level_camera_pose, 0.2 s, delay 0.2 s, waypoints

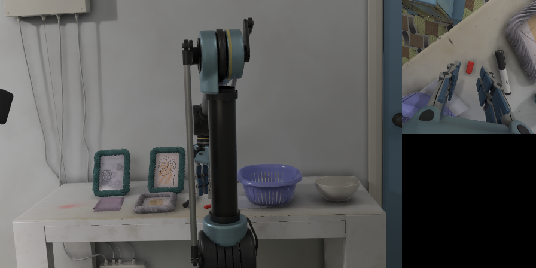R 3 456 1719, 0 100 0, -63 0 78, 44. Camera 518, -1 15 99, 100 5 0
R501614680500600500437500578044

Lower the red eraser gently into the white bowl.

R500618680499600500437500578043
